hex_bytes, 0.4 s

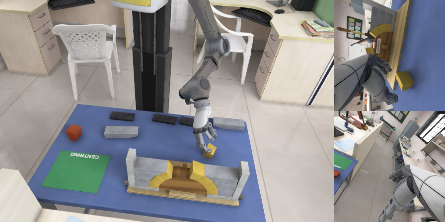R -647 304 985, 0 100 0, -39 0 -92, 104, tips 9 -10 133, 25 112 135, 7 113 135, -11 113 131. L 208 728 645, 57 77 -30, 46 0 89, 69, tips 12 -9 134, 26 -93 136, 6 -94 136, -11 -43 71. Base. Camera 799, 3 66 75, 100 -4 0

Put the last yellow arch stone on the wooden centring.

8008008008008008000008008008008008008008008008008008008008618028708008008006F48097B47FF80084A80080085C800800800800800800800
